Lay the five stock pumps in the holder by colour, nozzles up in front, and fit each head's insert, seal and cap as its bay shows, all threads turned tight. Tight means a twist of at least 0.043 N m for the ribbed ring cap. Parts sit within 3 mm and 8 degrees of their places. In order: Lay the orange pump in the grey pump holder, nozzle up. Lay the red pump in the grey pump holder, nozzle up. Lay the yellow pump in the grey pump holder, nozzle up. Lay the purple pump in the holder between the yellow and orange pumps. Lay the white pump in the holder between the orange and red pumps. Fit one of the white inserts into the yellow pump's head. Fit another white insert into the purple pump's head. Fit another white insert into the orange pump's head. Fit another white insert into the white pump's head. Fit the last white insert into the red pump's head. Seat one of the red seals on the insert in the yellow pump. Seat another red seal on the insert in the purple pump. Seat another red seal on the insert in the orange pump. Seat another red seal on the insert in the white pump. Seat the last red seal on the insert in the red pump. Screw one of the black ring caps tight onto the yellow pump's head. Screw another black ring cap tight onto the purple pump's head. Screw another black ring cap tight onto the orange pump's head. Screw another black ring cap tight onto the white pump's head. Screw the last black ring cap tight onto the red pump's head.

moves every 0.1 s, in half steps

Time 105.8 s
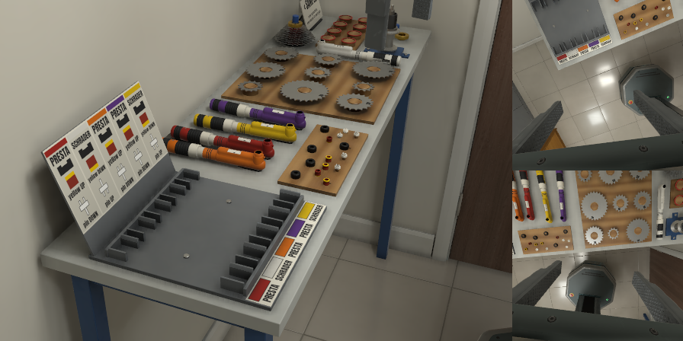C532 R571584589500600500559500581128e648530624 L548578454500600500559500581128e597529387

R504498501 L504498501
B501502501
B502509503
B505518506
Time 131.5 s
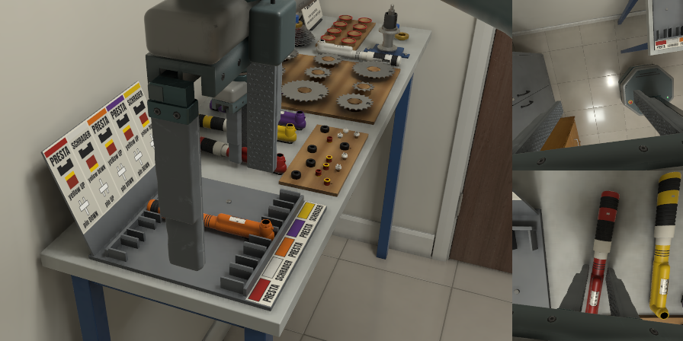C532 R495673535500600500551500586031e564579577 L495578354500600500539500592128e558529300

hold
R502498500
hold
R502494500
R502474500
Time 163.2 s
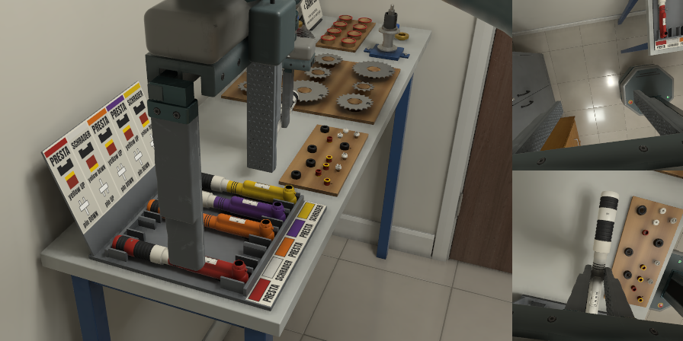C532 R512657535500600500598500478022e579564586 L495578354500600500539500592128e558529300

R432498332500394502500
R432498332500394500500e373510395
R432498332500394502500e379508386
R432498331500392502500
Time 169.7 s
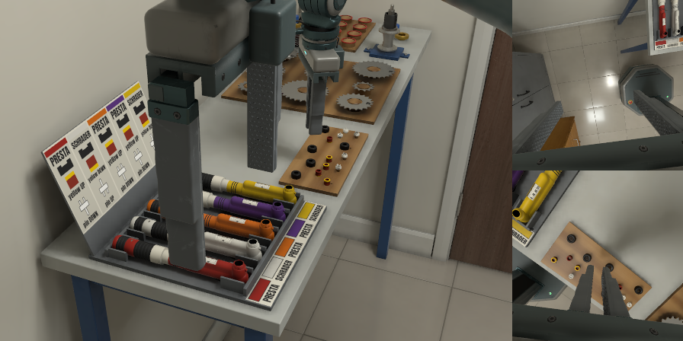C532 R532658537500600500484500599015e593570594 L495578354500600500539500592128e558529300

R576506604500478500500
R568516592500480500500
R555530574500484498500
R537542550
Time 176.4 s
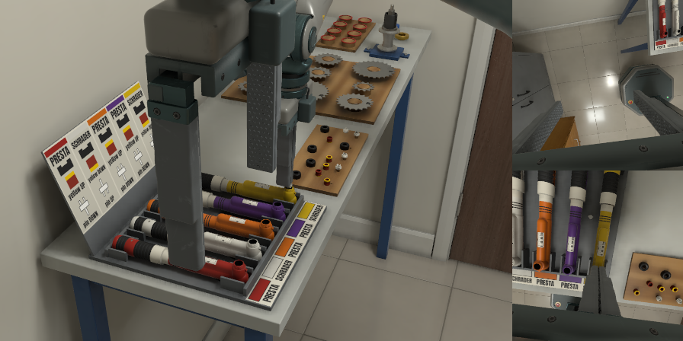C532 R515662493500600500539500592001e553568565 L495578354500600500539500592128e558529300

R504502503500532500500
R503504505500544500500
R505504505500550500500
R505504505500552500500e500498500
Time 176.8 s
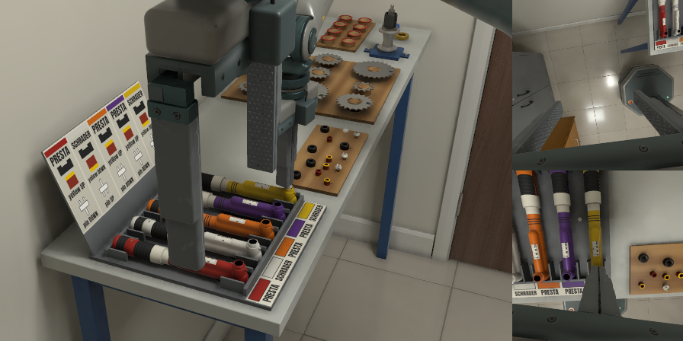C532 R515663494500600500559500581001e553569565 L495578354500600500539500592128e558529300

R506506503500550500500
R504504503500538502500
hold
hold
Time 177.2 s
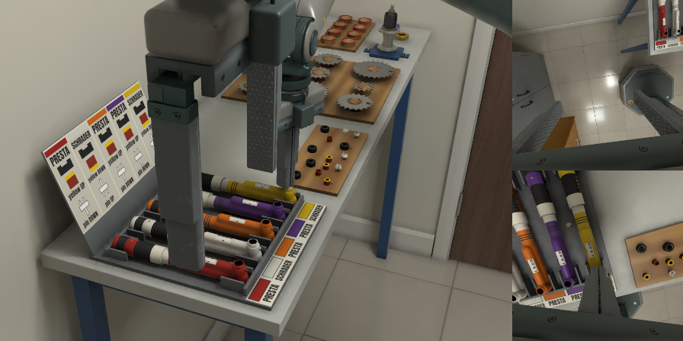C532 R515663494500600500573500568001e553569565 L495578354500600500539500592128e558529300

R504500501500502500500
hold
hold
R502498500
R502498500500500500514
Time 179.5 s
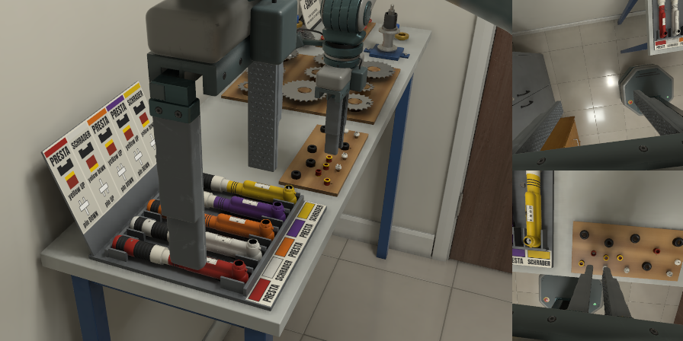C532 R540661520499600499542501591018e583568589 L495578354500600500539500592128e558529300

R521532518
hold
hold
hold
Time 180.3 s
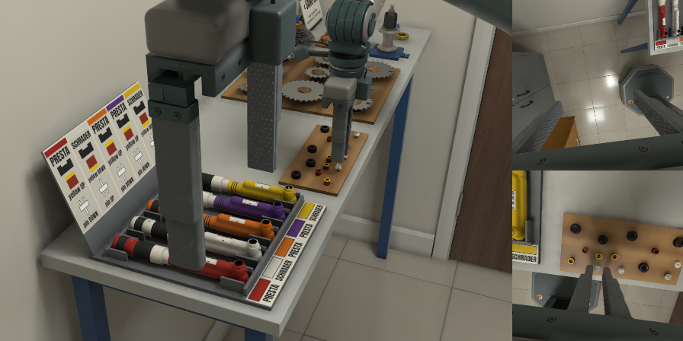C532 R543667522500600500539500592018e585571591 L495578354500600500539500592128e558529300

R504528501
R502522500
R502516498
hold
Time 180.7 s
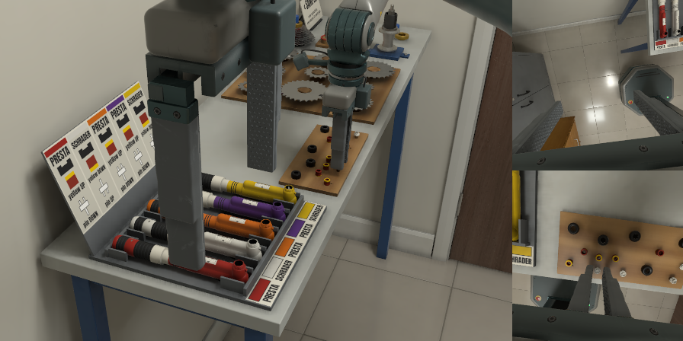C532 R543670522500600500539500592018e584574591 L495578354500600500539500592128e558529300

hold
hold
hold
R502498500500500500493
hold
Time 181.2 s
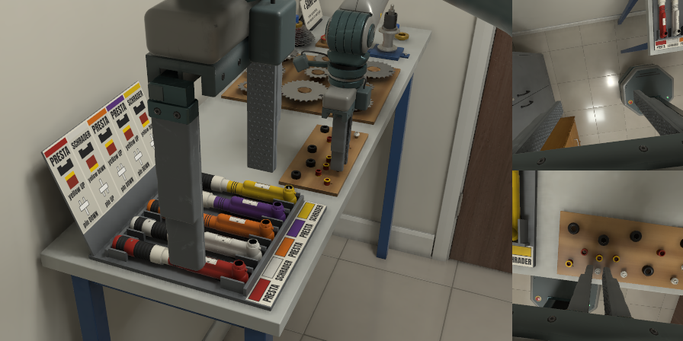C532 R543671522500600500539500592012e584574591 L495578354500600500539500592128e558529300

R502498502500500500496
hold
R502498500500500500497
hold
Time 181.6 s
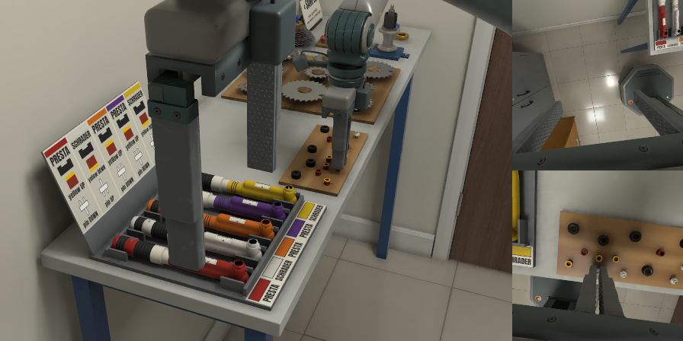C532 R543671522500600500539500592006e584574591 L495578354500600500539500592128e558529300

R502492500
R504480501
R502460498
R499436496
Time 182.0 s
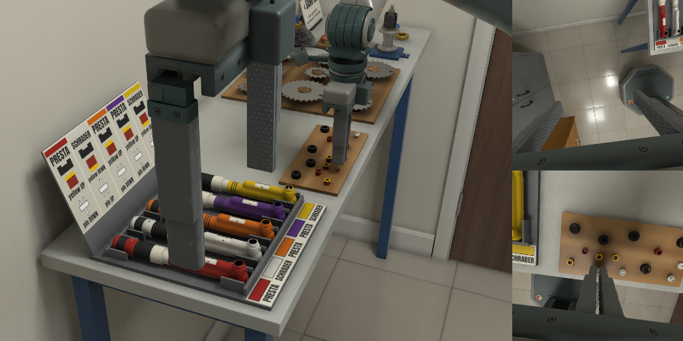C532 R543667522500600500539500592006e585573591 L495578354500600500539500592128e558529300

R487418481e492442486
R469408458
R450420430
R436444407
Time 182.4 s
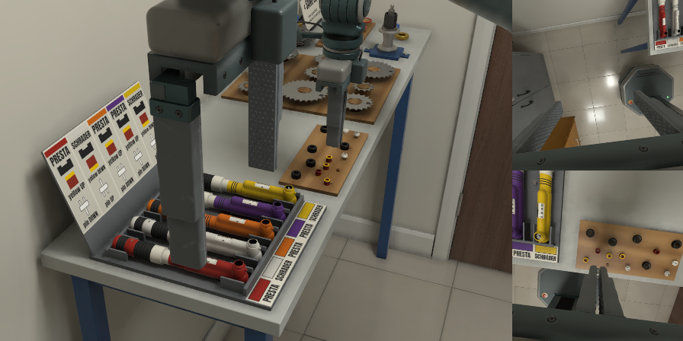C532 R537654515500600500539500592005e581564587 L495578354500600500539500592128e558529300

R424468394
R419484387e386484405
R420494385
R420498385
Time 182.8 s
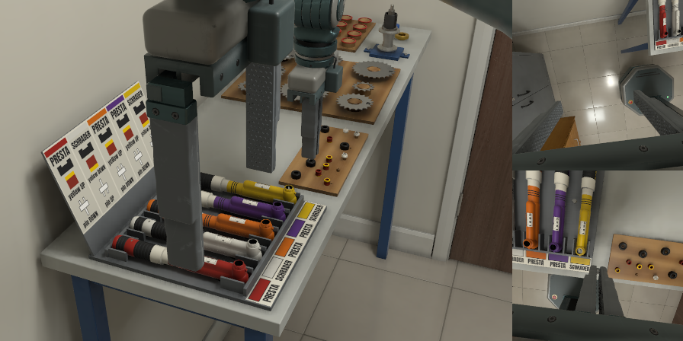C532 R524651498501600500539499592005e563560573 L495578354500600500539500592128e558529300

R427500393
R434504406
R447512423e440510428
R462522444
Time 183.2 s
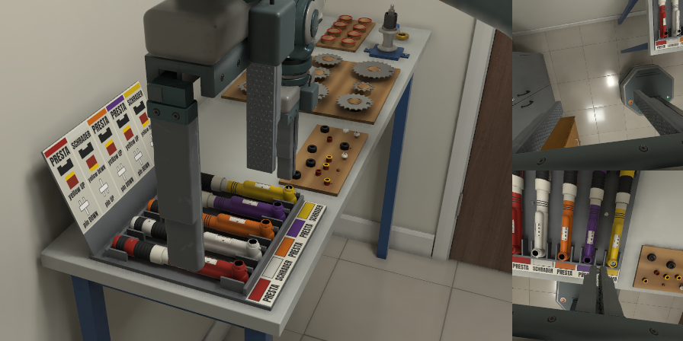C532 R514653483501600500539500592005e550562558 L495578354500600500539500592128e558529300

R476524463
R487516481
hold
hold
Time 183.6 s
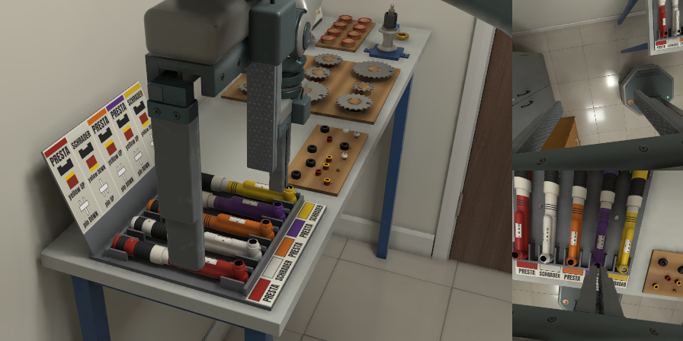C532 R511655480500600500539500592005e546563553 L495578354500600500539500592128e558529300

hold
R502514498
R500528498
R502536498
R502532500500502502500
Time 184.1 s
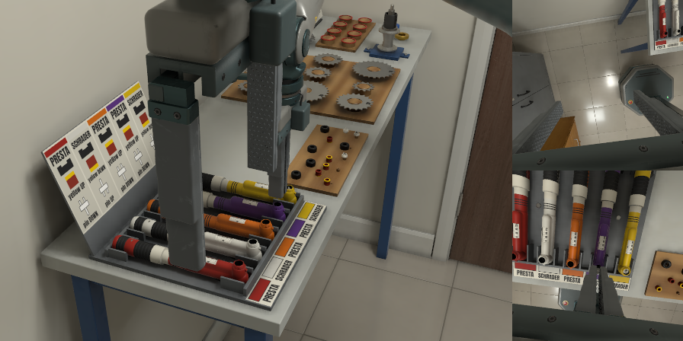C532 R511659479500600500538500592005e545566553 L495578354500600500539500592128e558529300

R502524502500516502500
R502514502500532502500
R504508501500544500500
R502504500500550500500
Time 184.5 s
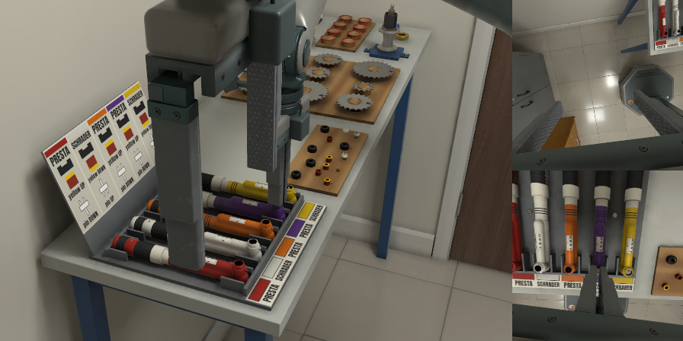C532 R511662479500600500550500587005e545568553 L495578354500600500539500592128e558529300

R502504500500552500500
R502506500500550500500
R502506502500536500500e497496493
hold
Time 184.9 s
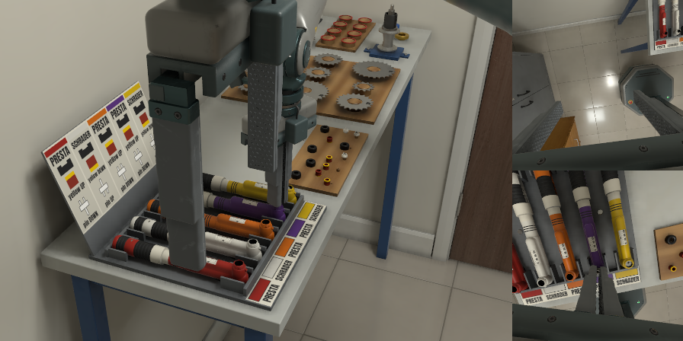C532 R511662479500600500571500570005e544567553 L495578354500600500539500592128e558529300

R502506502
R502506502500504500500
hold
hold
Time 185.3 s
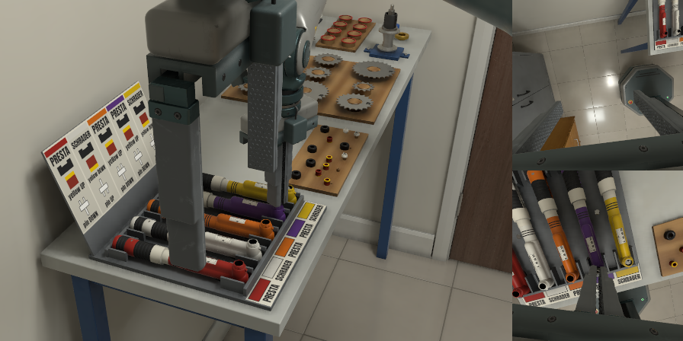C532 R511662479500600500574500567005e544566552 L495578354500600500539500592128e558529300

R504500503
R504496503500496500500
R504496503500484500500
R504498503500468500500
R504500503500456500500
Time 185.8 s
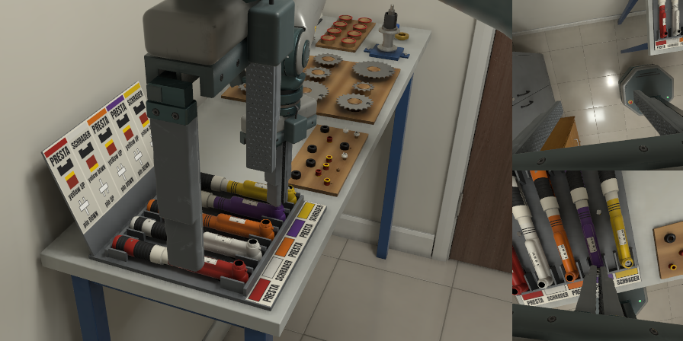C532 R511662479500600500569500572005e545566553 L495578354500600500539500592128e558529300

R504502501500450500500
R502502500500448500500
R502504500500450500500
R502504500500462502500
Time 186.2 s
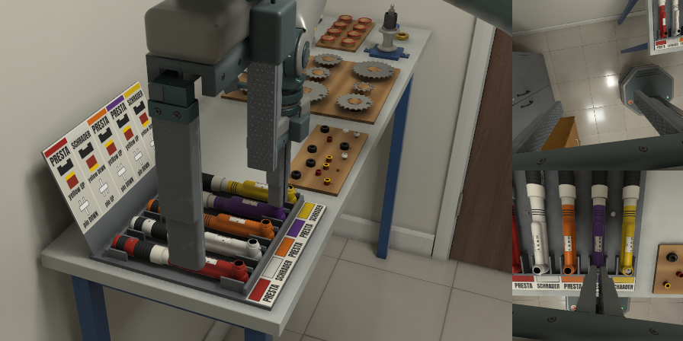C532 R511663479500600500547500588005e544568553 L495578354500600500539500592128e558529300

R502502500
hold
hold
hold
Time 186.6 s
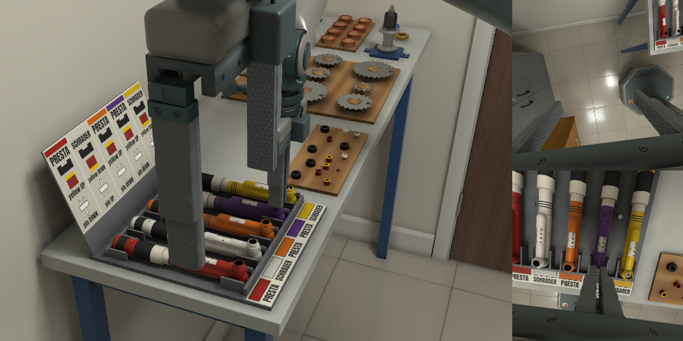C532 R511663479500600500538500592005e544569553 L495578354500600500539500592128e558529300

hold
R502498500500500500510
hold
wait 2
R504492503
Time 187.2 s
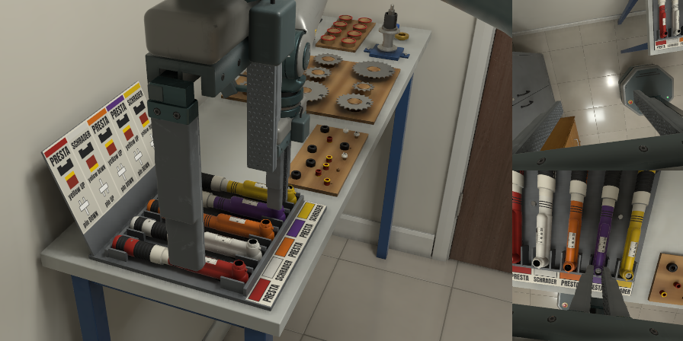C532 R511663479500600500538500592015e544569553 L495578354500600500539500592128e558529300

R503480505
R508472510
R515472519
R523480531
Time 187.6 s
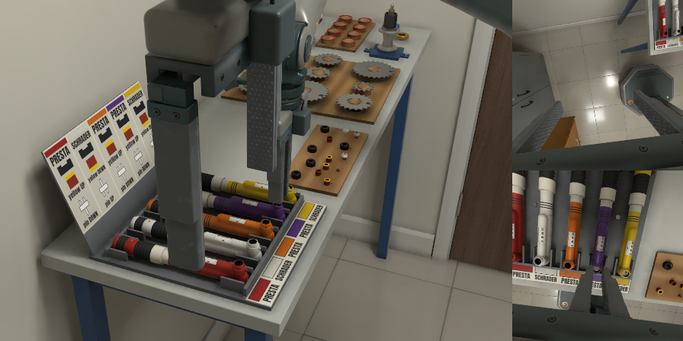C532 R512660480500600500538500592015e546567554 L495578354500600500539500592128e558529300

R529486540
R540492558e541488552
R556494580e557486566
R569496600
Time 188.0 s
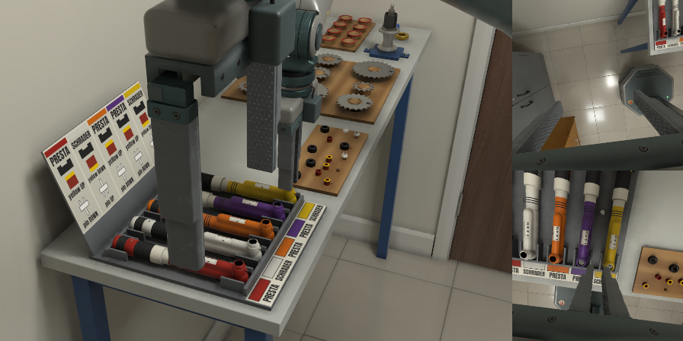C532 R517658488499600500538501592015e552565562 L495578354500600500539500592128e558529300

R578498614
R583498621
R587500624e617506601
R587500624e625506595
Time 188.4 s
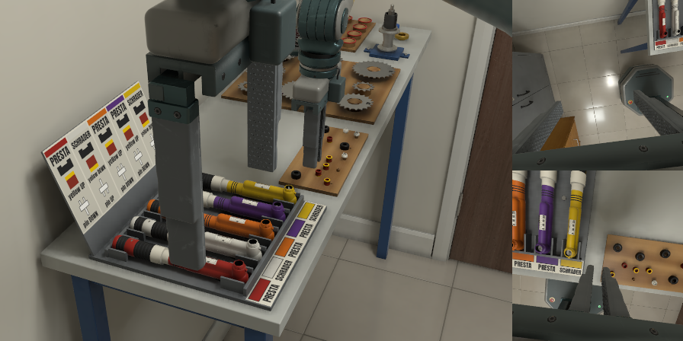C532 R529658507499600499538501592015e568565579 L495578354500600500539500592128e558529300

R585500624e630506586
R582504617e632510578
R573510607
R561522587
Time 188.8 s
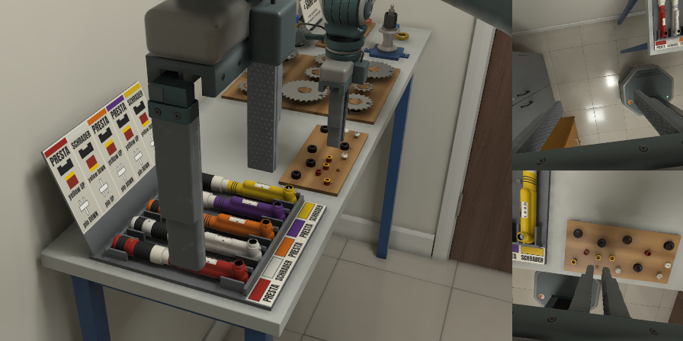C532 R542659525499600499538501592015e589566592 L495578354500600500539500592128e558529300

R541536561
R526538535
hold
R505512507
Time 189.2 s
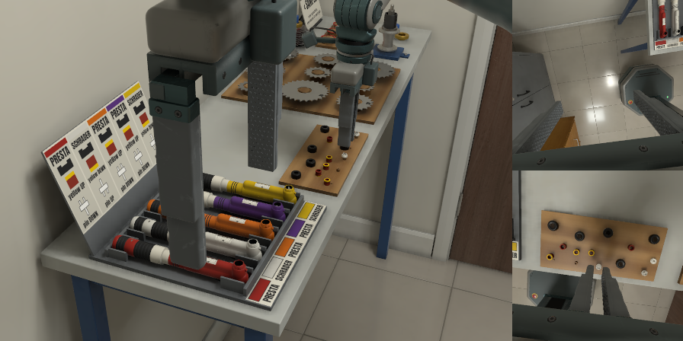C532 R547664533500600499538501592015e598570596 L495578354500600500539500592128e558529300

hold
hold
hold
hold
R504510501
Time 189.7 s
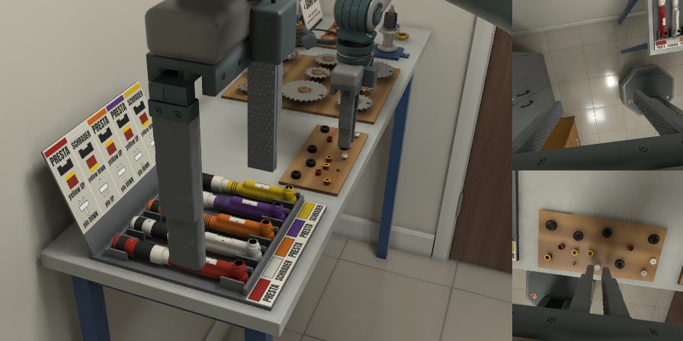C532 R547665534500600500538500592015e598571596 L495578354500600500539500592128e558529300

R504522499
R504528499
R502528500
R502522500
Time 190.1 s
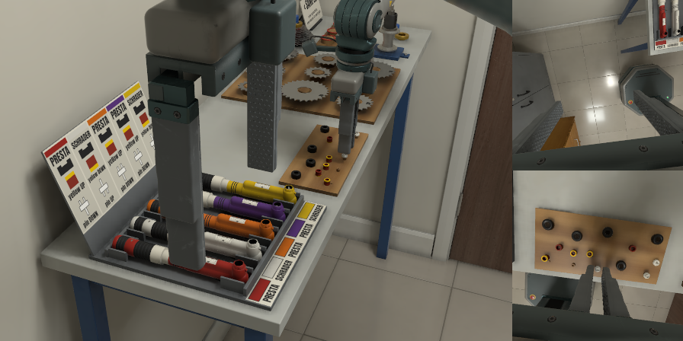C532 R547668534500600500538500592015e597573597 L495578354500600500539500592128e558529300

R502516500
hold
hold
hold
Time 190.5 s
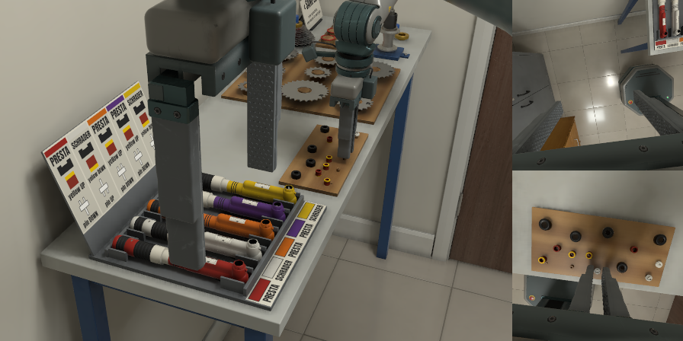C532 R547671534500600500538500592015e597575597 L495578354500600500539500592128e558529300

R502500500500500500494
hold
R502500500500500500497
hold
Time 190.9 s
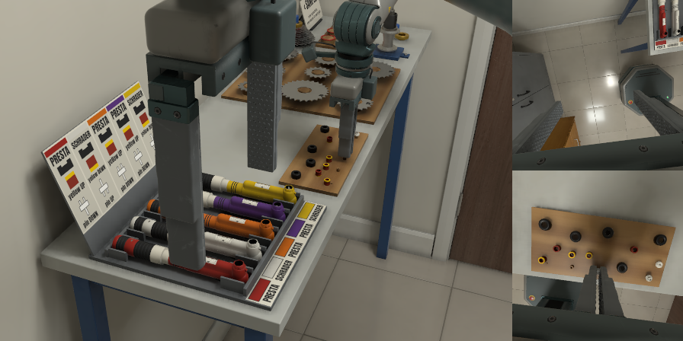C532 R547671534500600500538500592006e597575597 L495578354500600500539500592128e558529300

R502498500500500500497
hold
R502496500
R502486500
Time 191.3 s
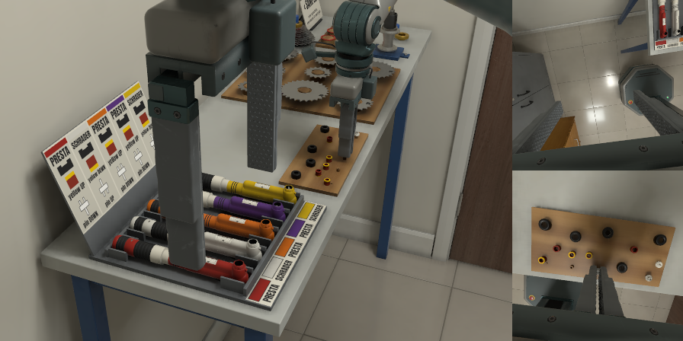C532 R547671534500600500538500592005e597575597 L495578354500600500539500592128e558529300

R502470498e502478498
R499444496e505460497
R494422487
R479410461
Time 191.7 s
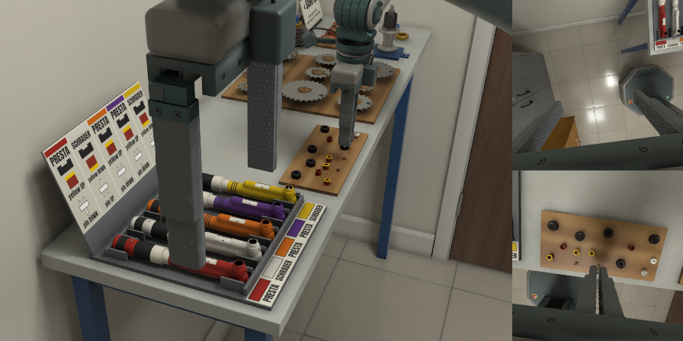C532 R547662532500600500538500592005e598570596 L495578354500600500539500592128e558529300

R464412434
R446434408e399448442
R433458390e377460428
R429480379e367472416
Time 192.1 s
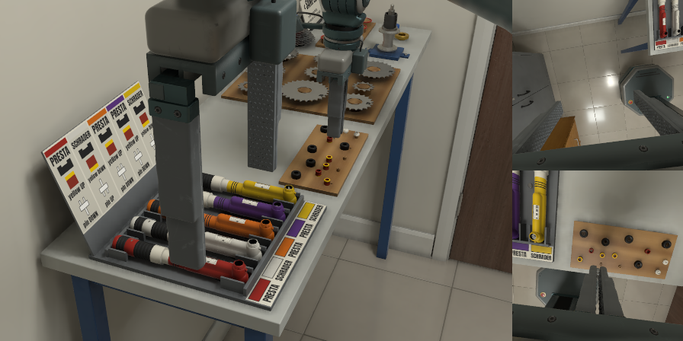C532 R538652519500600500538500592005e585561589 L495578354500600500539500592128e558529300

R426490374e369482408
R426496374
R426498374
R426500374
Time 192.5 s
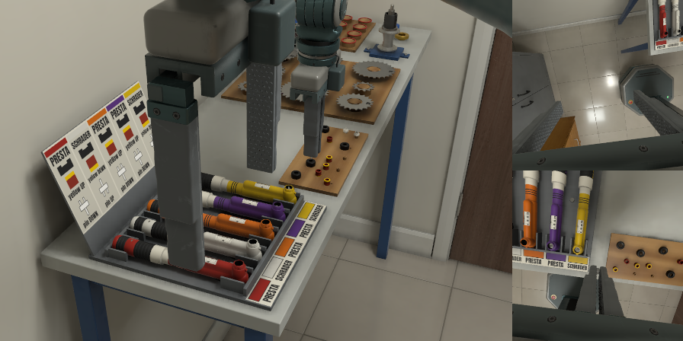C532 R526651499501600500538499592005e564559573 L495578354500600500539500592128e558529300

R428500375e398504391
R428498376e407502387
R429500379e416504386
R437502390
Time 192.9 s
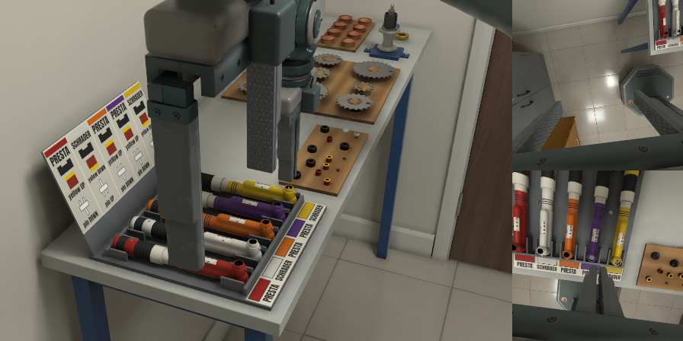C532 R514652479501600500538499592005e548559556 L495578354500600500539500592128e558529300

R446506406
R460516429
R471524450
R483522470
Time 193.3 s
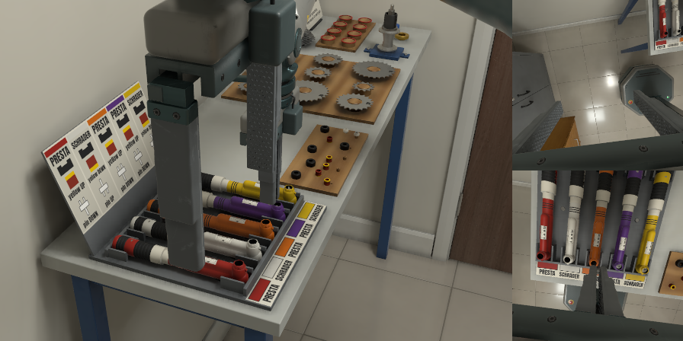C532 R507654468501600500538500592005e540562543 L495578354500600500539500592128e558529300

hold
hold
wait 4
R504498503
hold
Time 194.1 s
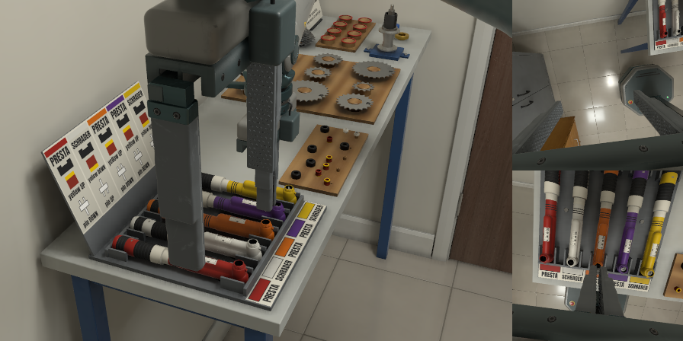C532 R506656467500600500538500592005e539563541 L495578354500600500539500592128e558529300

hold
R504512503
R504528501
R504536501
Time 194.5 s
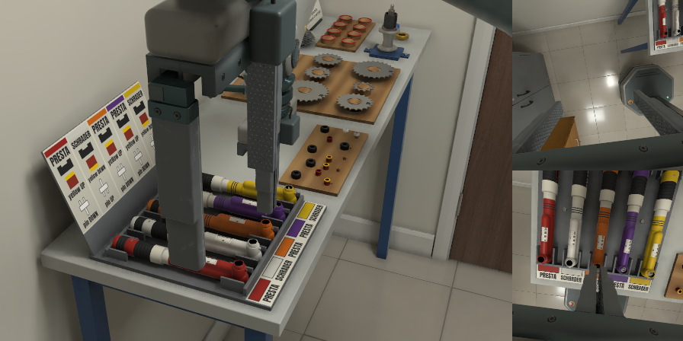C532 R506658467500600500538500592005e539564542 L495578354500600500539500592128e558529300

R504532501500502500500
R502522500500516500500
R502514500500532500500
R502508500500544502500
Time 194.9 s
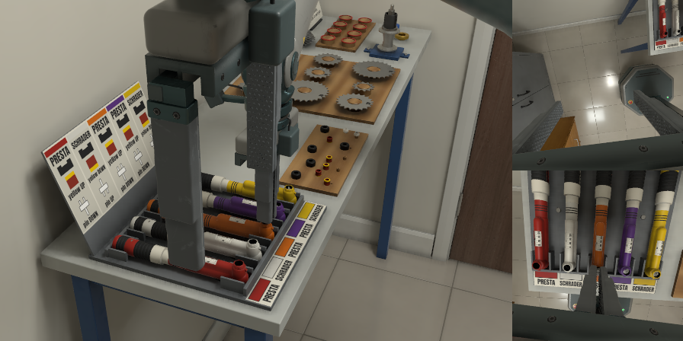C532 R506662467500600500547500588005e538567541 L495578354500600500539500592128e558529300

R502504500500550502500e499496496
R504504501500552500500
R502504502500550500500
R502502502500536500500
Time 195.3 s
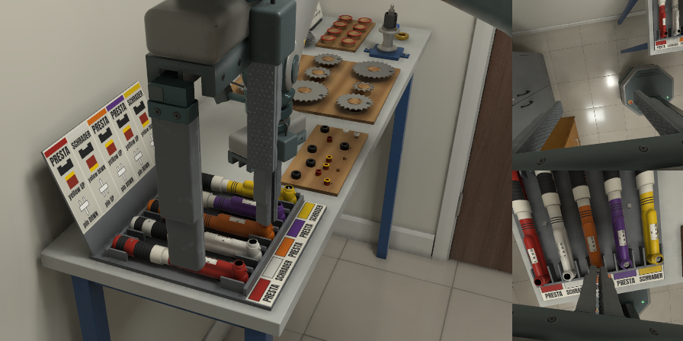C532 R506663467500600500569500572005e538567541 L495578354500600500539500592128e558529300

hold
hold
hold
hold
hold
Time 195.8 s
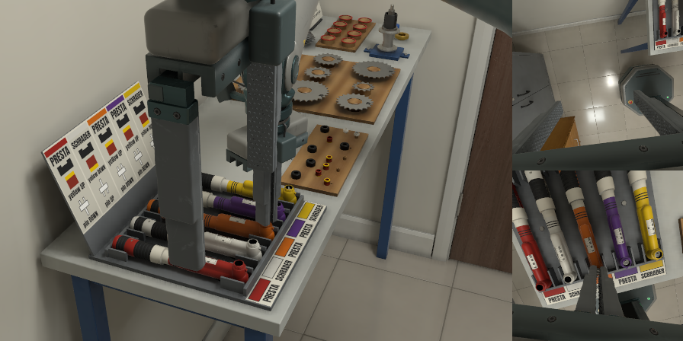C532 R506663467500600500573500568005e538567541 L495578354500600500539500592128e558529300

R504498501500500500510
hold
hold
hold
